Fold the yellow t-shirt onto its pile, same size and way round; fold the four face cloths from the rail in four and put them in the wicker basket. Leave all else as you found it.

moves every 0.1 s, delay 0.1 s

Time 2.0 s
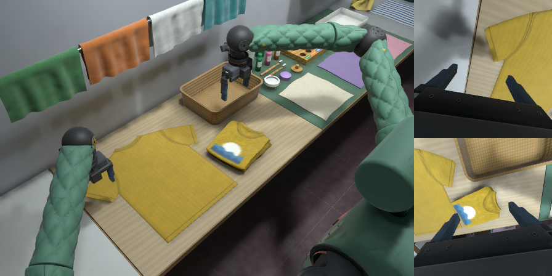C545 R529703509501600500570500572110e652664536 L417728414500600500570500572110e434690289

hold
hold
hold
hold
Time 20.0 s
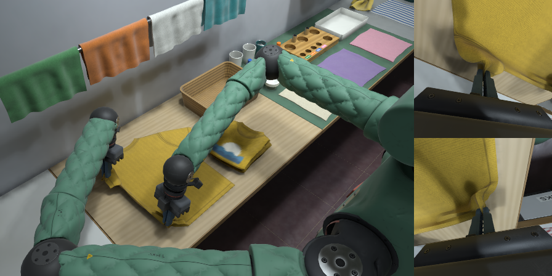C545 R473748398480596479572500430004e561667506 L419738438488597478589500454004e431668325

R506490505493500507500 L515480514493507505500
R508494505493500507500 L517484514492507505500
R509495505492500508500 L517487514492506505500e505493534
R508495506492500508500 L517490516492507505500e507483538
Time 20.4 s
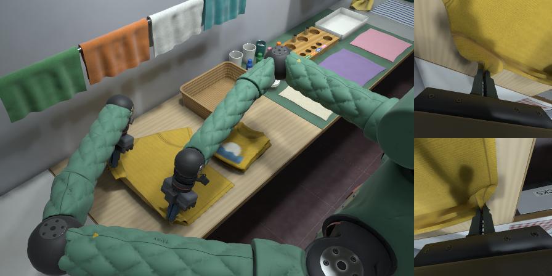C545 R476746401471591470572500430004e570672513 L424732444479593469584501446004e432664335

R508496506492500508500 L518493516491508506500e509477540
R508499505492500508500 L518500515491508507500e511478541
R507498505492500508500 L517502516492508507500e513477543
R507502505492500508500 L516507514493508507500e514480541
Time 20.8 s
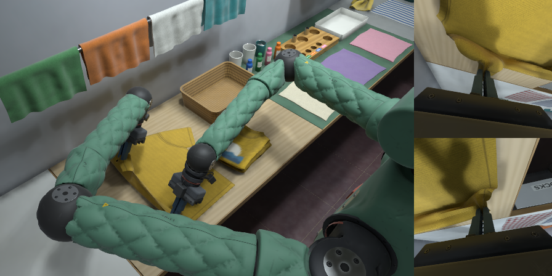C545 R479744403461582459572500430004e581679520 L431730451467586460577500437004e435654349

R507502505492500507500 L516510513493508507500e516483543
R507503504493500507500 L515511512492507507500e515494540
R506502504493500507500 L515512513492507507500e514503537
R506503505493500507500 L515514513493507507500e513510534
